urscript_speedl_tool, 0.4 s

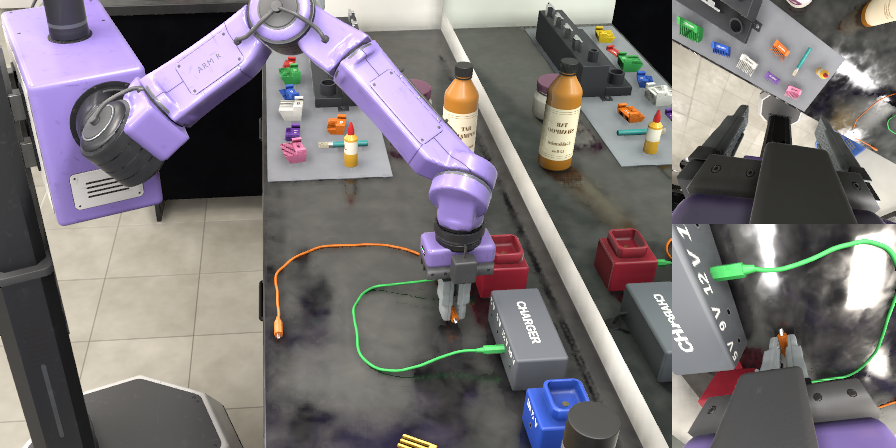R 163 790 960, 0 100 0, -99 0 -14, 11. L -60 512 1513, 0 100 0, 42 0 -91, 94. Base. Camera 817, 0 56 83, 100 1 0

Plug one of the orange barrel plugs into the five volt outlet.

speedl(in_tool([0.021, 0.016, -0.033, 0.01, 0.00, -1.39]), a=5) # right
rq_move(255) # right
speedl(in_tool([0.000, 0.000, 0.000, 0.00, 0.00, 0.00]), a=5) # left
rq_move(0) # left
set_base([0.000, 0.000, 0.000])
